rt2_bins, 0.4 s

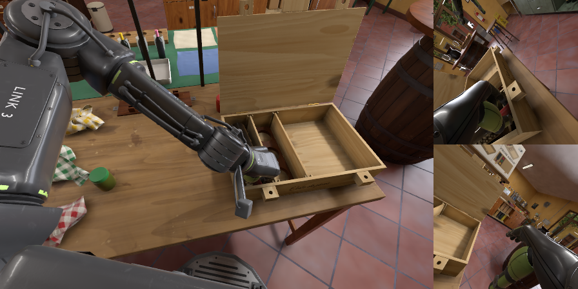R 404 -443 227, 41 4 -91, 90 11 41, 96, tips 15 -12 123, 21 106 124, 4 106 125, -13 107 122, -28 104 102. L 347 -52 66, 17 6 -98, -37 93 0, 8, tips 15 -31 124, 15 -63 125, 7 -45 63, -10 -43 56, -22 -41 51. Base. Head 10 52. Camera 94 10 526, 61 11 -79, 17 -98 0

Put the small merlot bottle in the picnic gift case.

0 128 128 128 128 128 128 0 128 128 128 128 128 128 128 128 128 128 128 128 128 128 128 128 128 123 128 128 128 255 128 128 128 128 128 128 128 128 128 128 128 128 128 128 128 128 128 128 128 128
